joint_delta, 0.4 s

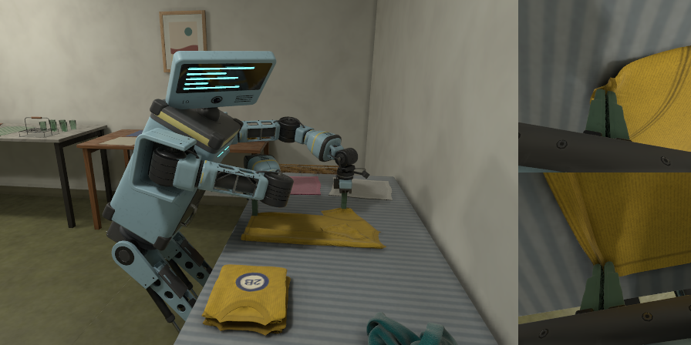R joints 104 -13 -96 104 73 -92 117, 259 141 798, 1 1 -100, 0 -100 -1, 2. L joints 121 32 -107 73 -85 75 -139, 618 236 810, 1 1 -100, 0 -100 -1, 2. Torso joints 366. Base. Camera 497 -1236 1388, -15 95 -29, 99 16 -1

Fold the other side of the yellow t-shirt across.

R508526524545498502511499 L546489509530496544540499 B500500500
